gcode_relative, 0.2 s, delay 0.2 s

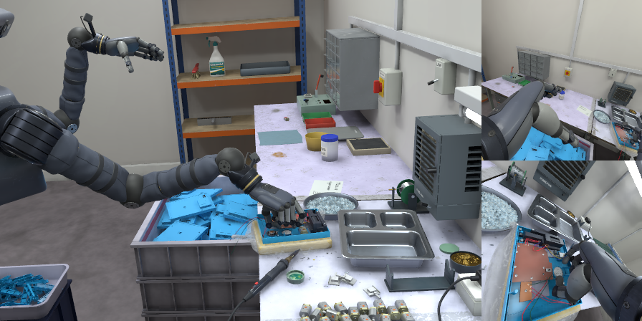R 510 -581 788, 7 -15 -99, 37 -91 17, 16, tips 17 25 107, 17 68 108, 6 44 65, -10 43 57, -22 41 52. L 538 6 1171, 15 -78 -61, -96 5 -29, 96, tips 15 12 123, 21 -106 124, 4 -106 125, -13 -107 122, -28 -104 102. Camera -314 -1327 1369, 64 70 -33, 72 -69 -7

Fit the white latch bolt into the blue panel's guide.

T1 G91 G1 X7.2 Y7.2 Z17.1 A-3.2 B-1.9 C10.5 S22.9
T1 M100 (thumb) -1.3 -5.3 -0.8
T1 M100 (index) -1.0 4.8 -1.1
T1 M100 (middle) 0.0 0.3 3.9
T1 M100 (ring) 0.1 -1.0 3.1
T1 M100 (little) 0.8 -2.5 3.0
